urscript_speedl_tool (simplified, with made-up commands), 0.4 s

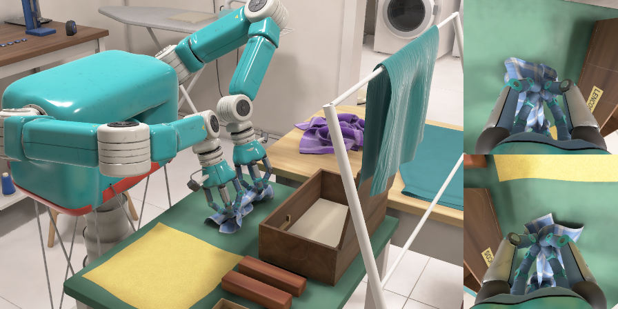R -14 692 1120, 29 94 -18, -17 23 96, 6, tips 0 -12 122, 6 0 120, 0 8 120, -7 0 119. L 61 692 1230, 28 94 -20, 94 -24 23, 5, tips 0 9 121, 8 0 118, 0 -9 118, -10 0 119. Base. Camera 737, -1 44 90, 100 1 0

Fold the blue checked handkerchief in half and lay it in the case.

right: speedl(in_tool([-0.023, -0.024, 0.057, 0.04, -0.03, 0.00]), a=5)
right: rq_move(255)
right: set_thumb([0.000, 0.000, 0.000])
right: set_index([0.000, 0.000, 0.000])
right: set_middle([0.000, 0.000, 0.000])
right: set_ring([0.000, 0.000, 0.000])
left: speedl(in_tool([-0.024, 0.023, 0.057, -0.04, -0.04, 0.00]), a=5)
left: rq_move(255)
left: set_thumb([0.000, 0.000, 0.000])
left: set_index([0.000, 0.000, 0.000])
left: set_middle([0.000, 0.000, 0.000])
left: set_ring([0.000, 0.000, 0.000])
set_base([0.000, 0.000, 0.000])
